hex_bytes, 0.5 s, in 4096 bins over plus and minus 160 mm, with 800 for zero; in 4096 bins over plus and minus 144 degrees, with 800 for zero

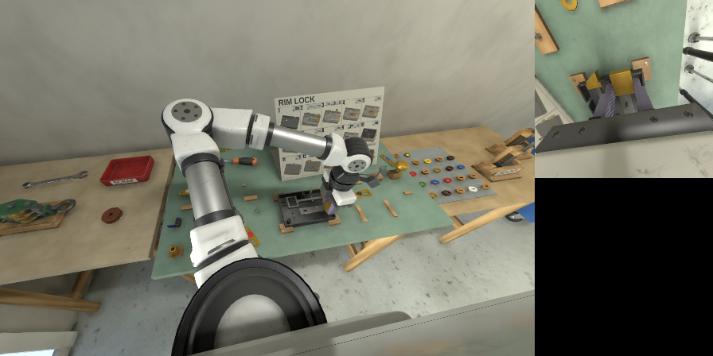R 202 506 307, 1 100 0, 17 0 -99, 32. Base. Head -10 50. Camera 550, 0 77 64, 100 0 0

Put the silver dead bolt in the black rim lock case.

80380288A800800800FFF800800800800800
